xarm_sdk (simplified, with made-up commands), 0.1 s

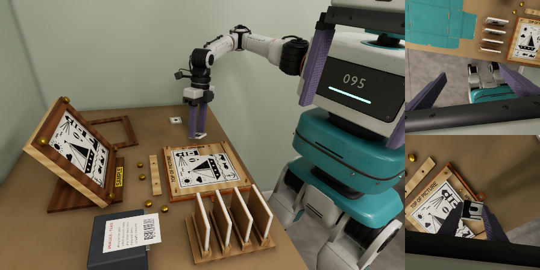R 323 -378 933, 12 13 -99, -89 -42 -16, 47. L 358 105 1237, 0 0 -100, 0 -100 0, 128. Base. Camera 708 259 1391, -46 -71 -53, -85 52 5
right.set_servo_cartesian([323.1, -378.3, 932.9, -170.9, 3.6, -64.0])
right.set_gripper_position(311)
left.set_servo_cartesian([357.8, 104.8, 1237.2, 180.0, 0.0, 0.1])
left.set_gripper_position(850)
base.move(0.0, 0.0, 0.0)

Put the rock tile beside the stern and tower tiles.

right.set_servo_cartesian([316.9, -335.9, 926.8, -167.3, 4.1, -55.8])
right.set_gripper_position(247)
left.set_servo_cartesian([357.9, 104.8, 1237.1, 179.9, 0.0, 0.1])
